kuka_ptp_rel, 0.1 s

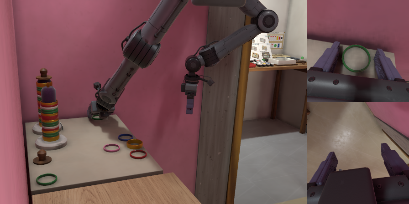R joints -55 9 -12 118 10 -63 6, 80 -215 39, 0 0 -100, 0 -100 0, 94. L joints 32 11 -84 53 -2 3 -141, 479 -87 20, 41 -71 -57, -87 -50 0, 72. Torso joints 615. Base. Camera 28 1309 519, 14 -95 -29, -99 -15 3

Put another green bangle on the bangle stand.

L: GRIP(54.3)
